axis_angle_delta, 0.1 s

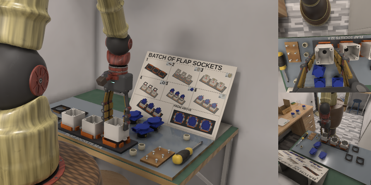R 531 145 96, 0 0 -100, 0 100 0, 65. Camera -309 -507 559, 79 53 -31, 57 -82 5

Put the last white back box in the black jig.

position: 0.1 0.0 -1.2; gripper: 5.7
